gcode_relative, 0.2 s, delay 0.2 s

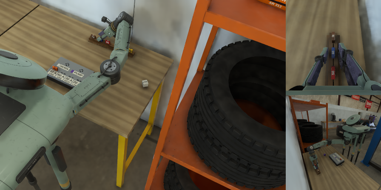R 903 161 50, -4 63 -78, 100 6 0, 28. Base. Camera -201 -571 1234, 57 21 -80, 45 -89 9

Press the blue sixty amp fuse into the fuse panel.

G91 G1 X0.0 Y0.0 Z0.0 A0.0 B0.0 C0.0 S0.6
